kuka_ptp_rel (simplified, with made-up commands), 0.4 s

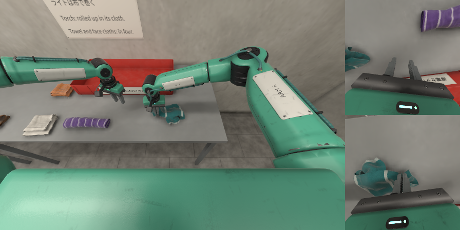R joints 91 2 -111 85 -87 70 -102, 539 97 64, 0 -1 -100, -9 100 -1, 3. L joints 106 51 -123 102 95 -68 28, 582 312 120, 0 0 -100, 34 94 0, 35. Torso joints 646. Base. Head 0 55. Camera 128 2 626, 57 0 -82, 0 -100 0

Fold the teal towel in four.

R: PTP_REL {A1 1.31, A2 4.84, A3 0.65, A4 -1.24, A5 1.85, A6 0.77, A7 -16.97}
R: GRIP(3.6)
L: PTP_REL {A1 -0.95, A2 -2.31, A3 0.01, A4 0.89, A5 -0.65, A6 1.14, A7 5.69}
SET_torso({t1 2.6})
